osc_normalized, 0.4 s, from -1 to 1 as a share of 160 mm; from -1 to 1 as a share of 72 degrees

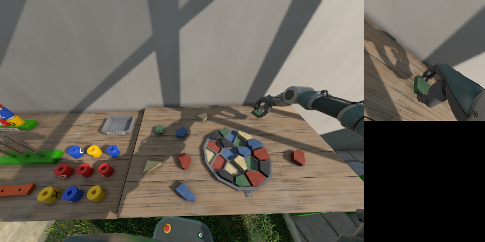R 698 -355 62, 0 -1 -100, 98 21 -1, 35, tips 15 23 124, 23 73 125, 6 71 125, -10 40 59, -21 39 53. Base. Camera 133 8 551, 66 10 -74, 15 -99 0

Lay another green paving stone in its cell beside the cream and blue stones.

[-0.536, 0.337, 0.071, 0.006, 0.002, 0.354, 0.58, -0.001, -0.027, 0.014, 0.004, 0.013, 0.006, -0.001, 0.016, 0.012, 0.000, 0.005, -0.010, -0.003, 0.010, -0.011, 0.000, 0.000, 0.000]
